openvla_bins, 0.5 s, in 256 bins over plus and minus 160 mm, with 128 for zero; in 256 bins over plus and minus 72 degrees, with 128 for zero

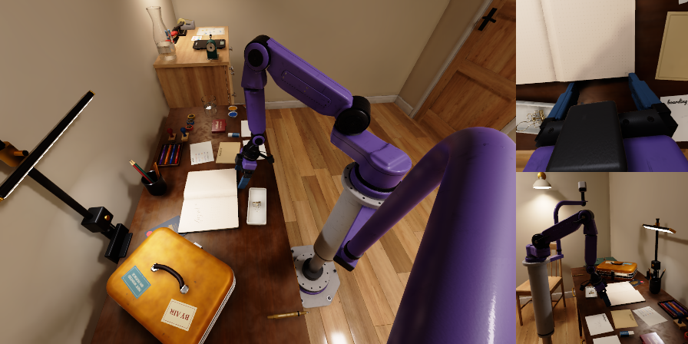R -76 19 856, -35 67 65, -20 -74 65, 94. Camera 674, 0 -66 -75

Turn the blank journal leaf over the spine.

130 129 126 128 139 140 254
